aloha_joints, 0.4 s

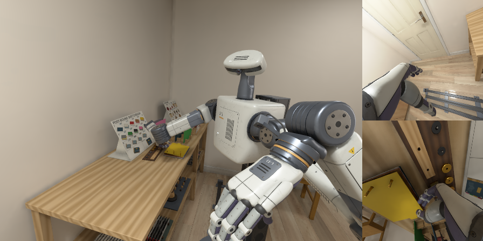R joints 64 4 98 85 81 69 104, 234 -616 49, -94 -7 -35, 35 -30 -89, 14, tips 15 32 125, 24 61 125, 6 62 126, -10 40 65, -21 39 59. L joints -3 67 46 123 77 -103 16, 388 464 333, 0 0 -100, -100 0 0, 96, tips 15 12 123, 21 -106 124, 4 -106 125, -13 -107 122, -28 -104 102. Torso joints 690. Base. Camera 592 676 590, -32 -91 -25, -95 32 5
[-0.048, 1.170, 0.807, 2.142, 1.349, -1.792, 0.271, 1.00, 0.015, 0.012, 0.123, 0.021, -0.106, 0.124, 0.004, -0.106, 0.125, -0.013, -0.107, 0.122, -0.028, -0.104, 0.102, 1.123, 0.071, 1.702, 1.480, 1.411, 1.205, 1.813, 0.14, 0.015, 0.032, 0.125, 0.024, 0.061, 0.125, 0.006, 0.062, 0.126, -0.010, 0.040, 0.065, -0.021, 0.039, 0.059, 0.690, 0.000, 0.000, 0.000]

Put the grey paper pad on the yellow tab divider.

[-0.048, 1.170, 0.808, 2.143, 1.349, -1.793, 0.271, 1.00, 0.015, 0.012, 0.123, 0.021, -0.106, 0.124, 0.004, -0.106, 0.125, -0.013, -0.107, 0.122, -0.028, -0.104, 0.102, 1.218, 0.153, 1.629, 1.469, 1.402, 1.229, 1.753, 0.14, 0.015, 0.033, 0.125, 0.023, 0.061, 0.125, 0.006, 0.061, 0.125, -0.010, 0.040, 0.066, -0.022, 0.039, 0.059, 0.690, 0.000, 0.000, 0.000]
